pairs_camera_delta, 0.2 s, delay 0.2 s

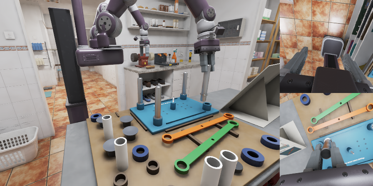R 300 -106 577, 9 99 8, -96 11 -25, 24. L 39 -335 1148, 2 95 32, 43 28 -86, 94. Base. Camera 1192, -2 -95 -32

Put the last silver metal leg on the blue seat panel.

R: position x=+34 y=-12 z=+54 rotation rx=+0.2 ry=-6.2 rz=-2.7 grip=-24 | L: position x=+0 y=+0 z=+0 rotation rx=-0.1 ry=+0.0 rz=-0.1
